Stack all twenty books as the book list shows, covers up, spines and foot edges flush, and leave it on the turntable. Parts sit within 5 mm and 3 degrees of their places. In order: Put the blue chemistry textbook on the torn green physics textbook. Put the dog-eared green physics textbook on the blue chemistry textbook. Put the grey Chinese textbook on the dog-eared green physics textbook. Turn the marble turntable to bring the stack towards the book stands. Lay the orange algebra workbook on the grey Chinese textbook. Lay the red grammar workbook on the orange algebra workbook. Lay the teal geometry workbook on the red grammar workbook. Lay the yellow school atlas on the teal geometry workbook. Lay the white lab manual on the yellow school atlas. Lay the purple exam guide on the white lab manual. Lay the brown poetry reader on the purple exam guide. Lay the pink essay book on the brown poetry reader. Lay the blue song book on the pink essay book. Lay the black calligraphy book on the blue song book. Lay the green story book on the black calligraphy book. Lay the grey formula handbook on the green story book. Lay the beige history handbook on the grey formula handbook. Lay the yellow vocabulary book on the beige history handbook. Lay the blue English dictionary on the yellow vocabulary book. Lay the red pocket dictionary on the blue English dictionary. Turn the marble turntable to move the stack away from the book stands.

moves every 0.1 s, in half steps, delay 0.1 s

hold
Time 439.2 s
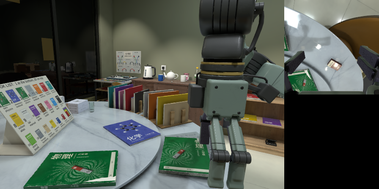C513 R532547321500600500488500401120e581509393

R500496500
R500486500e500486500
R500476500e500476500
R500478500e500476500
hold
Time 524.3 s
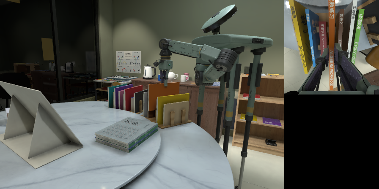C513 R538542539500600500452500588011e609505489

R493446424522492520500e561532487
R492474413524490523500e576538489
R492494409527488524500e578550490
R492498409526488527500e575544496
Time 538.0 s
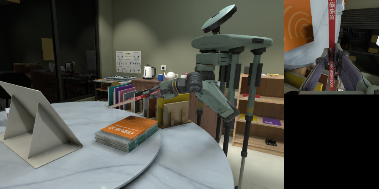C513 R510552472419532549473405516012e621578490

R538566423516500525500
R531560436514500522500
R524546451510498515500
R513526473505498509500
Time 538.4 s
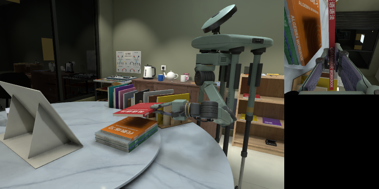C513 R518565456415512552490401506012e620585494

R504508491
hold
hold
hold
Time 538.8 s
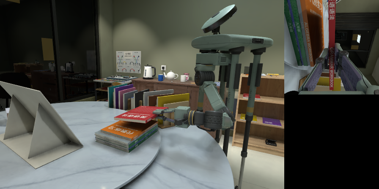C513 R520569452415508552493400505012e619586495

R501498502502500504500
R491506491505500504500
R476522472507500508500
R463536456506502511500
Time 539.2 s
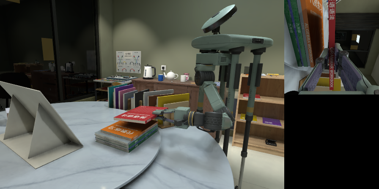C513 R519570451415506552494400503012e619586495

R456546449506500511500
R463544456505498509500
R474542473
R490530490501498502511
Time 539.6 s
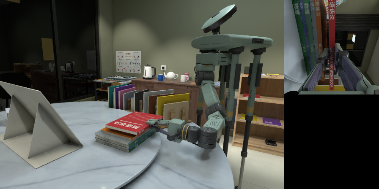C513 R511579442415499552501400500012e605579491

R498514496
hold
hold
R513502491
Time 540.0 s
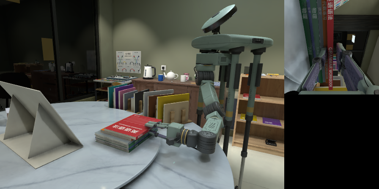C513 R511582441415499552501400500023e602577491

R539502475
R544492472497500495500
R525478484493502488500
R499476503492502486500
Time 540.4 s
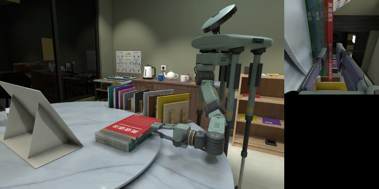C513 R517581437415501552499400501023e603574489

R485484510
R476498515
R473500517
R475498516
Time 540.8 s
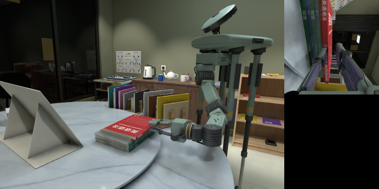C513 R514578439415507552494400503023e605574489

R478498514
R485500510500500500500
R492500507
R510496497
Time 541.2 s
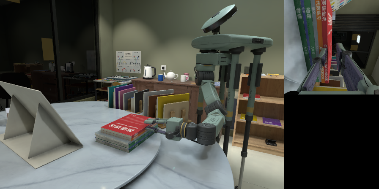C513 R510578442415507552494400503023e604575490

R532488487499500498500
R550470496496500493500
R557452526491500487500
R555444552488500482500
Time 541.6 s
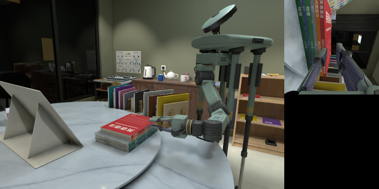C513 R517574441415511552491401505023e608575489

R554442562487502480500
R544450551491502482500
R526474527494502489500
R509492509
